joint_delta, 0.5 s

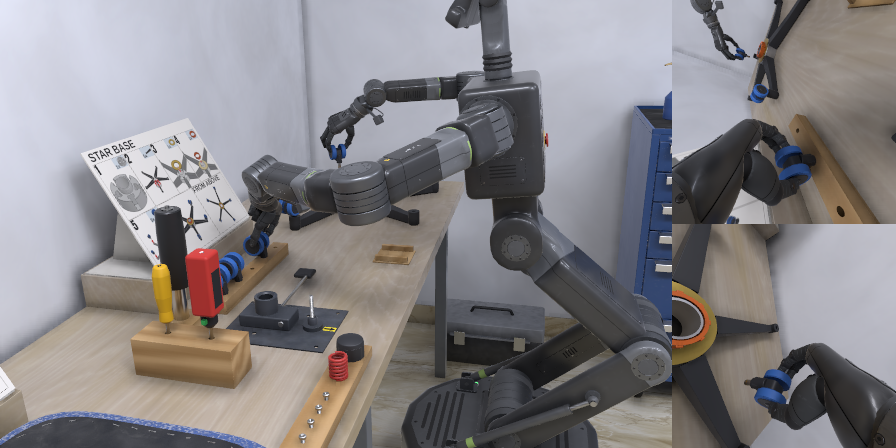R joints 96 75 -91 95 71 -45 -18, 572 -457 156, 29 -41 -87, 81 58 0, 41, tips 15 18 124, 24 74 125, 6 74 125, -10 43 56, -22 41 51. L joints 77 56 -77 93 102 -48 -74, 561 221 80, 45 0 -89, 1 100 0, 41, tips 15 -19 124, 23 -74 125, 6 -75 125, -9 -40 59, -21 -40 53. Torso joints 225. Base. Camera -66 1529 591, 30 -90 -32, -95 -30 -4

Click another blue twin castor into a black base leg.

R527513476417509504485485t505538487i498481495m500482494r500500500l500500500 L560511497517517459531486t503463487i498520495m499519493r499499498l500499497
